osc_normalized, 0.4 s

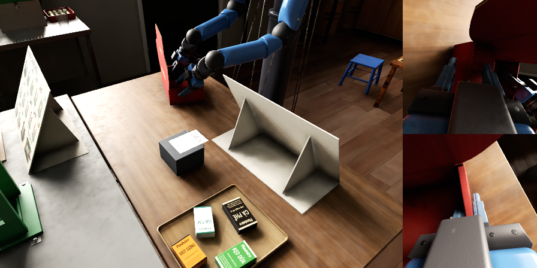R 431 -233 30, 48 -25 -84, -37 -93 6, 15. L 522 1 84, 33 -63 -71, -30 -78 55, 54. Base. Camera 1075 910 676, -46 -63 -63, -81 59 0

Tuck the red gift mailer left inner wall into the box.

[0.000, 0.000, 0.000, 0.000, 0.000, 0.000, 0.81, -0.031, -0.081, -0.028, 0.379, -0.152, 0.009, -0.14, 0.000, 0.000, 0.000]
